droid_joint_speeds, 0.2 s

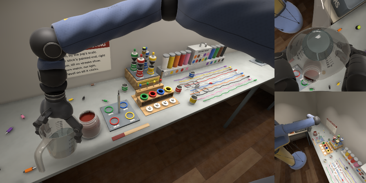R joints 94 13 -104 103 -64 5 135, 657 156 188, -8 20 -98, 71 70 9, 116, tips 0 -76 175, 15 61 178, -15 62 178. Torso joints 830. Base. Camera 236 120 695, 60 -49 -63, -59 -80 7

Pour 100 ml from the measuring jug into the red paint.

[-0.15, 0.31, 0.10, 0.08, 0.16, 0.13, 0.05, 0.34, 0.000, 0.000, 0.000, 0.000, 0.000, 0.000, 0.000, 0.000, 0.000, 0.008, 0.000, 0.000, 0.00]
